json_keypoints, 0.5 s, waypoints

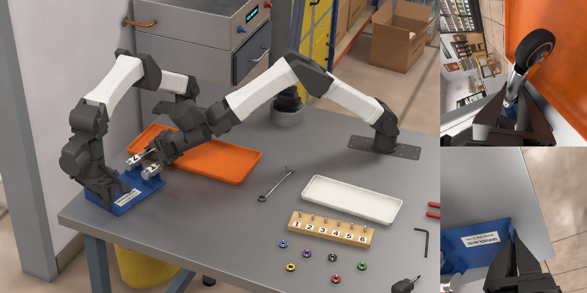R 569 -304 19, 1 -1 -100, 94 -35 1, 3. L 347 -289 45, 18 -84 -50, 19 53 -82, 25. Camera 1809 430 1190, -77 -27 -57, -33 94 -1
{"right": {"points": [568.5, -302.4, 138.9, 558.7, -299.6, 18.8, 580.1, -307.5, 19.0]}, "left": {"points": [326.0, -187.9, 105.7, 351.8, -277.1, 26.4, 343.0, -301.3, 63.8]}}

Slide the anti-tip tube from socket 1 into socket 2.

{"right": {"points": [569.8, -302.8, 138.3, 542.1, -293.3, 18.1, 598.1, -314.1, 18.4]}, "left": {"points": [329.7, -189.0, 110.3, 357.9, -273.9, 24.4, 345.8, -307.1, 75.9]}}
